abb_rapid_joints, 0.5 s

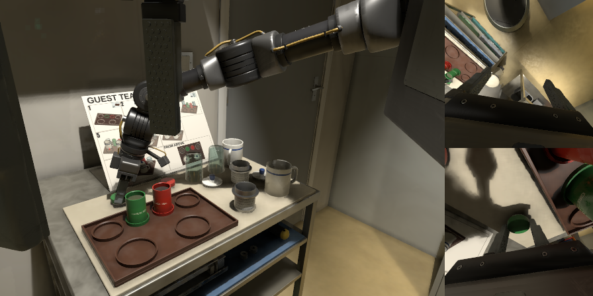R joints 71 18 -92 41 -51 -3 83, 715 -239 35, 31 16 -94, -47 88 0, 43. L joints 138 37 -115 138 -66 29 -171, 372 240 388, 0 0 -100, 0 100 0, 110. Torso joints 870. Base. Camera 286 361 442, 22 -91 -36, -97 -24 2
T_ROB_R: MoveAbsJ [70.8,18.4,-92.5,41.3,-50.6,-3.5,82.9], vmax, fine, tool0;
T_ROB_R: g_MoveTo 43.3;
T_ROB_L: MoveAbsJ [138.0,37.0,-115.4,137.9,-65.6,29.0,-171.4], vmax, fine, tool0;
T_ROB_L: g_MoveTo 110.0;
Set_torso [870.0];
Set_base [0.0,0.0,0.0];

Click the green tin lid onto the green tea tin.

T_ROB_R: MoveAbsJ [76.0,24.0,-93.0,57.1,-55.8,-5.7,88.0], vmax, fine, tool0;
T_ROB_R: g_MoveTo 33.3;
T_ROB_L: MoveAbsJ [138.1,37.1,-115.4,137.9,-65.6,29.1,-171.3], vmax, fine, tool0;
